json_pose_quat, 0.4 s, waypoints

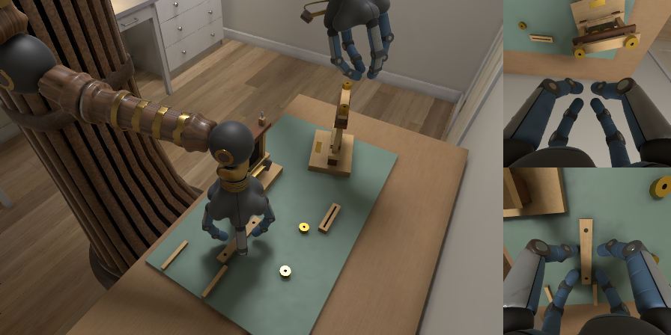R 504 -189 44, 1 -1 -100, 52 -86 1, 54, tips 0 -37 179, 37 0 179, 0 37 179, -37 0 179. L 675 159 329, 38 -6 -92, -59 75 -29, 26, tips 0 23 178, 23 0 179, 0 -23 179, -23 0 179. Base. Camera 714 -577 720, -29 64 -72, 92 40 -2
{"right": {"position": [0.504, -0.189, 0.044], "rotation": [0.005, 0.963, 0.268, 0.006], "gripper": 0.054, "thumb": [0.000, -0.037, 0.179], "index": [0.037, 0.000, 0.179], "middle": [0.000, 0.037, 0.179], "ring": [-0.037, 0.000, 0.179]}, "left": {"position": [0.675, 0.159, 0.329], "rotation": [0.174, -0.337, 0.920, -0.095], "gripper": 0.026, "thumb": [0.000, 0.023, 0.178], "index": [0.023, 0.000, 0.179], "middle": [0.000, -0.023, 0.179], "ring": [-0.023, 0.000, 0.179]}, "base": [0.000, 0.000, 0.000]}

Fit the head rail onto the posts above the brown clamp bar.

{"right": {"position": [0.503, -0.188, 0.027], "rotation": [0.004, 0.963, 0.269, -0.001], "ring": [-0.038, 0.000, 0.179]}, "left": {"position": [0.673, 0.159, 0.329], "gripper": 0.027}}
